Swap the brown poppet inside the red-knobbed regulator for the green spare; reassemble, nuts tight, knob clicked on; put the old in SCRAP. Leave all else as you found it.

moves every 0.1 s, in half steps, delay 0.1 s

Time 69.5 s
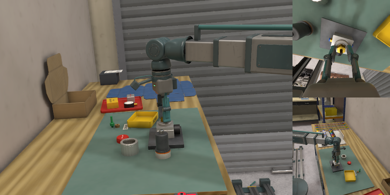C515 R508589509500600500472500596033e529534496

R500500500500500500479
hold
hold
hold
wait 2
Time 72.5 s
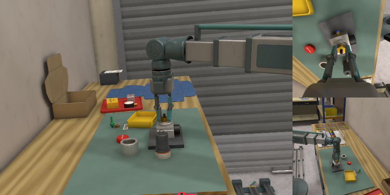C515 R508589509500600500600500491022e529533496

R500500500500358500500
R500500500500380500500
R500500500500414500511
R500500500500448500500
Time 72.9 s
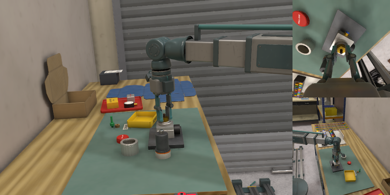C515 R508589509500600500580500561022e529533496

hold
hold
R500500500500524500500
R500500500500570500500
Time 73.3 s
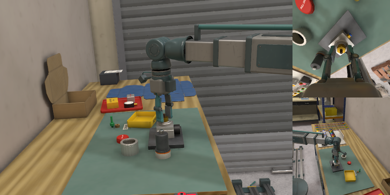C515 R508589509500600500569500572034e529533496

R500500500500612500500
R500500500500638500500
R500500500500648500500
R500500500500652500500
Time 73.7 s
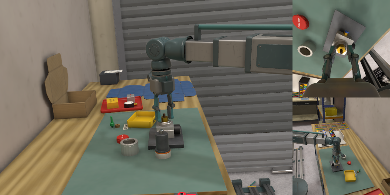C515 R508589509500600500597500523034e529533496

R500500500500654500500
R500500500500654500500
R500500500500654500500
R500500500500652500500
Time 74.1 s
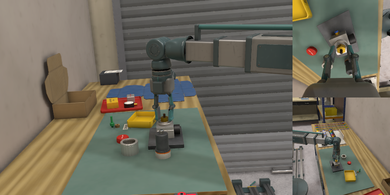C515 R508589509500600500582500443034e530533496

R500500500500652500500
R500500500500652500500
R500500500500654500500
R500500500500654500500
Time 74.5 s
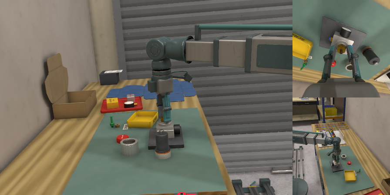C515 R508589509500600500514500401034e530533495

R500500500500654500500
R500500500500654500500
R500500500500654500500
R500500500500654500500
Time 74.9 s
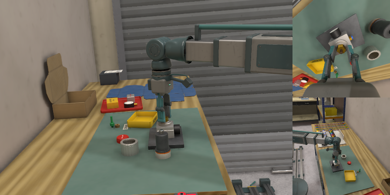C515 R508589509500600500444500417034e530533495

R500500500500654500500
R500500500500652500500
R500500500500652500500
R500500500500652500500
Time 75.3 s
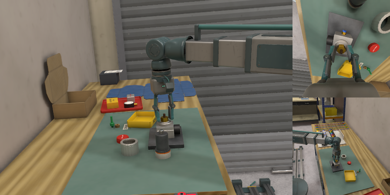C515 R508589509500600500401500486034e529533495

R500500500500654500500
R500500500500654500500
R500500500500642500500
R500500500501620502500
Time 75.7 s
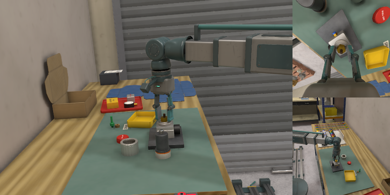C515 R508589509500600500423500564034e529533495

R500500500501586502500
R500500500500552500500
R500500500500524500500
hold
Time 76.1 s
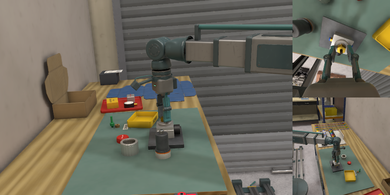C515 R508589509500600500470500595034e529533495

hold
hold
R500500500500500500478
hold
hold
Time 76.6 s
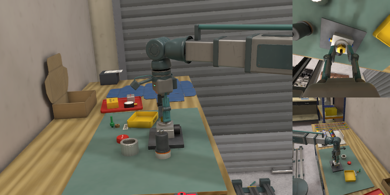C515 R508589509500600500472500596034e529533495

hold
hold
hold
R500500500500492500500
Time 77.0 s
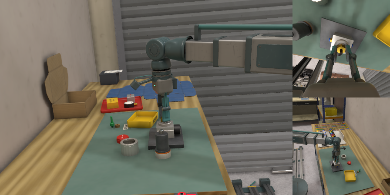C515 R508589509500600500472500596023e529533495

R500500500500454500500
R500500500500408500500
R500500500500372500500
R500500500500354500500
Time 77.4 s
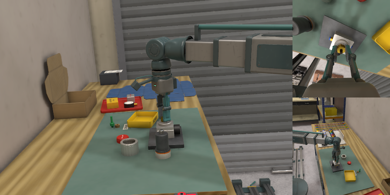C515 R508589509500600500454500589022e529533495

R500500500500350500500
R500498500500348500500
R500498500500346500500
R500498500500346500500
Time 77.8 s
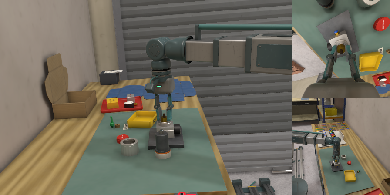C515 R508589509500600500404500529022e529533495

R500498500500346500500
R500498500500346500500
R500498500500346500500
R500498500500346500500
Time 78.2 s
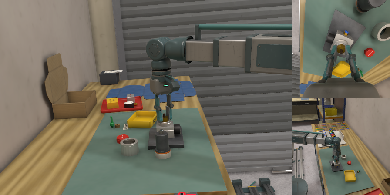C515 R508589509500600500420500440022e530533496

R500498500500346500500
R500498500500348500500
R500498500500348500500
R500498500502346499500
